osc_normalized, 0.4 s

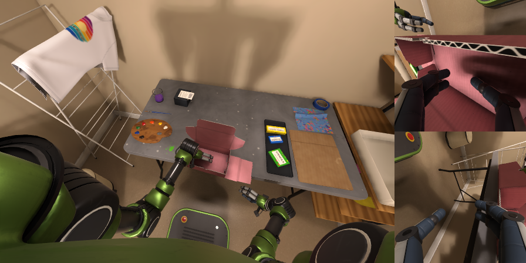R 343 -220 698, 38 81 -45, 20 41 89, 54, tips 0 -36 145, 12 35 146, -12 35 146. L 469 31 794, 15 -64 -75, 22 76 -61, 38, tips 0 28 145, 12 -27 146, -12 -28 146. Base. Camera 96 13 1650, 55 12 -83, 21 -98 0

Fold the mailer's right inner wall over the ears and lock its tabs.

[0.222, -0.062, -0.001, -0.007, 0.008, -0.051, 0.12, 0.000, 0.000, 0.000, 0.000, 0.000, 0.000, 0.000, 0.000, 0.000, 0.000, 0.000, 0.000, 0.000, 0.000, 0.000, -0.14, 0.000, 0.000, 0.000, 0.000, 0.000, 0.000, 0.000, 0.000, 0.000, 0.000, 0.000, 0.000]
